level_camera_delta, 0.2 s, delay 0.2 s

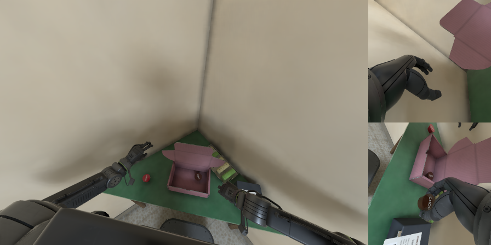R 202 641 137, 35 93 14, -76 19 63, 36, tips 12 14 104, 20 63 105, 5 63 105, -8 35 50, -18 34 45. L -196 588 343, 36 64 68, -48 75 -45, 50, tips 13 -8 104, 20 -70 105, 6 -71 105, -8 -34 55, -18 -33 50. Base. Camera 770, 0 73 68, 100 0 0

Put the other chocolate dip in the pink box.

R395507551495495505485t500506499i500497500m500497499r500500500l500500500 L500500500500500500501t500500500i500500500m500500500r500500500l500500500
